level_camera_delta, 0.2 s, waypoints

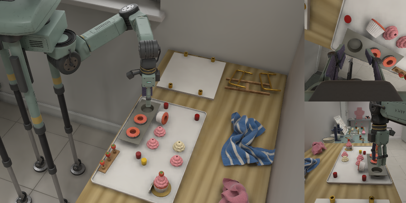R -15 1031 1143, -2 100 0, 8 0 -100, 58. Camera 1940, 0 68 74, 100 0 0

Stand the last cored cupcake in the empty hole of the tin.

R510493489500512509503
